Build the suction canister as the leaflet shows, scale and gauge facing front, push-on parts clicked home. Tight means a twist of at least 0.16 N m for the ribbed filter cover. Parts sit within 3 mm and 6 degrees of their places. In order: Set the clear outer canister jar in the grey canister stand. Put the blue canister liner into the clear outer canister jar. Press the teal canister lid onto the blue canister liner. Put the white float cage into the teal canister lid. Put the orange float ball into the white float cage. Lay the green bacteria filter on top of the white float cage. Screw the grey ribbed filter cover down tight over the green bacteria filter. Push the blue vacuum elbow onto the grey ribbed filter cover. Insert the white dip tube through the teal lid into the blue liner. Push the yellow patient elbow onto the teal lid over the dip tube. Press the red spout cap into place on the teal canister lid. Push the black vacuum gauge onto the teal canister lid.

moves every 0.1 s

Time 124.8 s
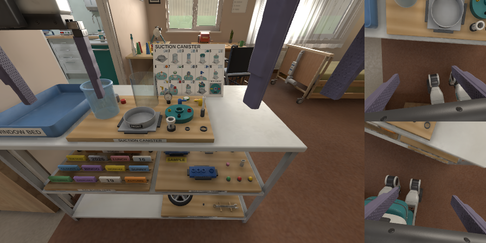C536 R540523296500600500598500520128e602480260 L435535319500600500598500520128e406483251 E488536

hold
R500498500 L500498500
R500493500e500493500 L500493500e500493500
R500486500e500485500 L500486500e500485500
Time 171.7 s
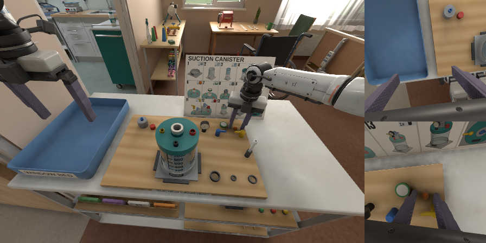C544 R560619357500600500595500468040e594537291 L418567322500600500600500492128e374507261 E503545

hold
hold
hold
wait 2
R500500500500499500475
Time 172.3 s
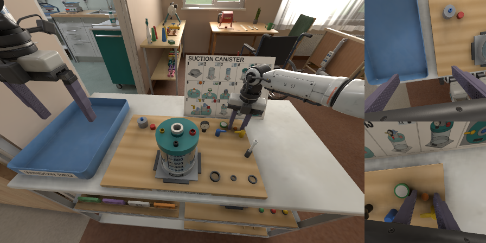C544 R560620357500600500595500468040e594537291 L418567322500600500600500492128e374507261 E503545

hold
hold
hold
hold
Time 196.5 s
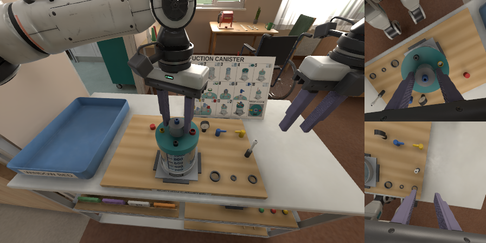C544 R572567311500600500600500493043e624518259 L495571317500600499405500532053e423515301 E503545

L500500500500445500500
L500501500500445500500e499491497
L500500500500445500500
L500499500500445500500
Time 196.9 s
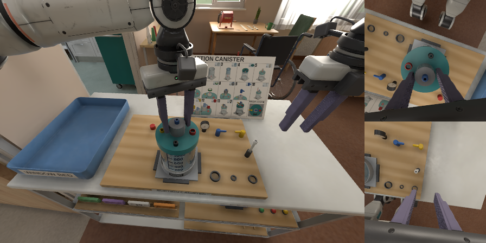C544 R572567311500600500600500493043e624518259 L495571317500600500413500451053e422511299 E503545

L500500500500445500500e500489496
L500500500500444500500
L500500499500444500500
L500500500500445500500e501488495
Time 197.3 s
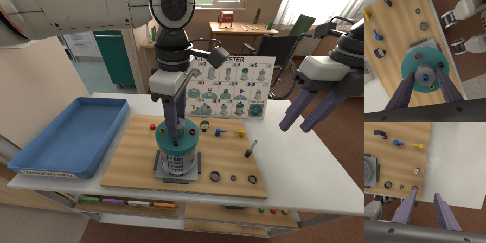C544 R572567311500600500600500493043e624518259 L495571317501600500478500402053e422507298 E503545

L500500500500445500500
L500500500500445500500
L500501500500445500500e502488495
L500500501500444500500
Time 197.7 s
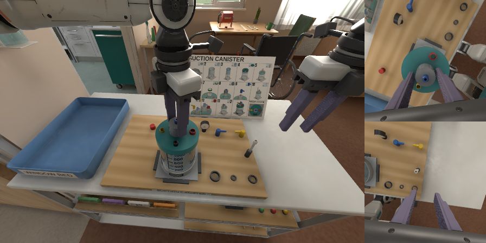C544 R572567311500600500600500493043e624518259 L495571317500600501557500418053e423502295 E503545

L500500500500444500500e503486493
L500500500500445500500
L500500500500445500500e503486492
L500500500500445499500
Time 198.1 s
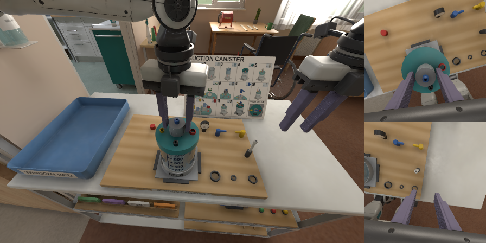C544 R572567311500600500600500493043e624518259 L495571317500600501599500488053e424496292 E503545

L500500500500445500500e505485492
L500500500500445500500
L500499500501444500500
L500500500500444500500e507485489
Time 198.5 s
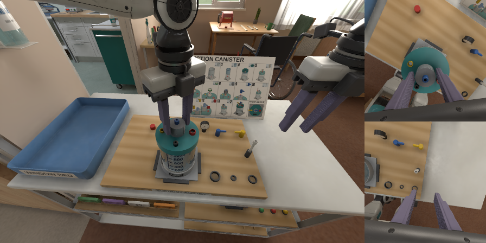C544 R572567311500600500600500493043e624518259 L495572317499600501575500566053e427490289 E503545

L500500500500445499500
L500500500500445500500
L500500499500446500500e511484488
L500500500501447500500
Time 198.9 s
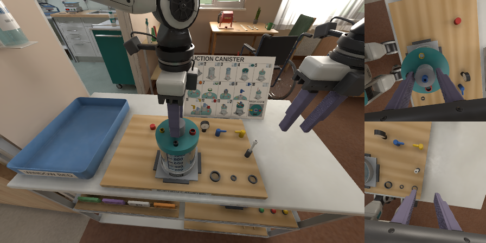C544 R572567311500600500600500493043e624518259 L495571317499600500502500600053e431483284 E503545

L500500500501457500500e516481482
L500500500500478500500
hold
hold
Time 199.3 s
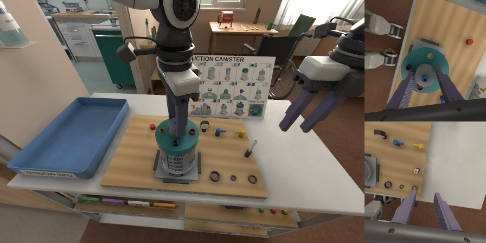C544 R572567311500600500600500493043e624518259 L495571317499600500463499593053e435478280 E503545

L500500500500500500460
L500500500500500500460
L500500500500500500460
hold
